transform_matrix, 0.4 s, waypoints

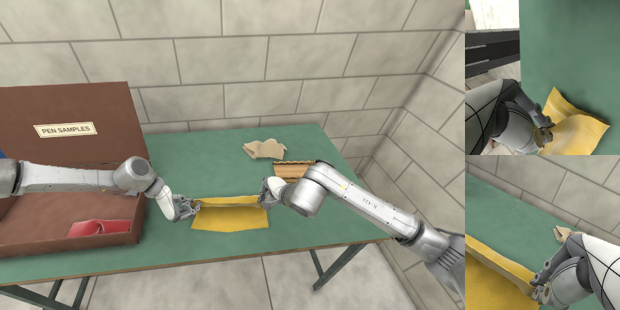R 528 -164 902, 9 21 -97, 100 0 9, 0, tips 17 41 135, 27 51 135, 3 51 135, -11 47 60. L 537 69 901, 35 -79 -51, 83 0 56, 0, tips 18 -46 134, 28 -53 135, 4 -47 133, -11 -47 60. Base. Camera 135 -10 1510, 72 -9 -69, -12 -99 0
right matrix: -0.021 0.996 0.092 0.528 0.978 0.002 0.207 -0.164 0.206 0.094 -0.974 0.902; gripper: 0.000; thumb: 0.017 0.041 0.135; index: 0.027 0.051 0.135; middle: 0.003 0.051 0.135; ring: -0.011 0.047 0.060
left matrix: 0.437 0.830 0.347 0.537 0.617 0.004 -0.787 0.069 -0.654 0.558 -0.511 0.901; gripper: 0.000; thumb: 0.018 -0.046 0.134; index: 0.028 -0.053 0.135; middle: 0.004 -0.047 0.133; ring: -0.011 -0.047 0.060
base: 0.000 0.000 0.000

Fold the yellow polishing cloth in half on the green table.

right matrix: -0.034 0.989 0.146 0.503 0.978 0.002 0.210 -0.160 0.208 0.150 -0.967 0.875; thumb: 0.020 0.064 0.126; index: 0.023 0.042 0.131; middle: 0.005 0.041 0.130
left matrix: 0.447 0.822 0.354 0.516 0.621 0.000 -0.784 0.072 -0.644 0.570 -0.510 0.876; thumb: 0.020 -0.064 0.126; index: 0.023 -0.042 0.131; middle: 0.005 -0.042 0.130
